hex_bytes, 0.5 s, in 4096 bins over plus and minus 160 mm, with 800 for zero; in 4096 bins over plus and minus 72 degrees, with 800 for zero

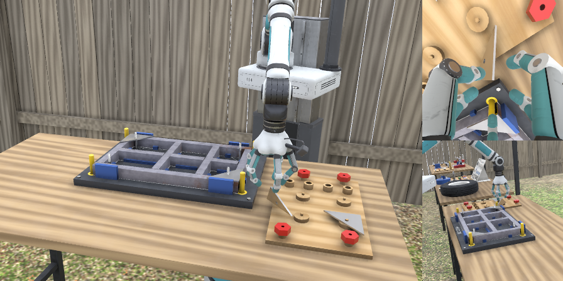R 176 515 1055, 0 100 -1, -98 0 19, 78, tips 0 -31 144, 45 -17 147, 20 30 145, -43 59 147, -29 -11 145. Base. Camera 597, 1 35 94, 100 -2 0

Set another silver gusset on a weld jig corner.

769ACE7978058005F37248007AA8178417FF80384D85480F8008008007AB7F881B800800800
